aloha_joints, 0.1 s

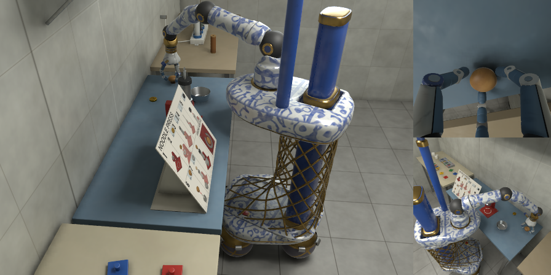R joints 2 71 -17 57 20 55 2, 659 -103 32, -1 0 -100, 93 -36 -1, 56, tips 0 -35 146, 31 18 146, -31 18 146. Torso joints 570. Base. Camera -474 1364 928, 43 -69 -58, -85 -53 -1
[0.035, 1.246, -0.293, 0.989, 0.345, 0.956, 0.029, 0.39, 0.000, -0.035, 0.146, 0.031, 0.018, 0.146, -0.031, 0.018, 0.146, 0.570, 0.000, 0.000, 0.000]

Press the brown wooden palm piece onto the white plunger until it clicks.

[0.035, 1.246, -0.293, 0.989, 0.345, 0.956, 0.029, 0.34, 0.000, -0.032, 0.146, 0.027, 0.016, 0.146, -0.027, 0.016, 0.146, 0.570, 0.000, 0.000, 0.000]
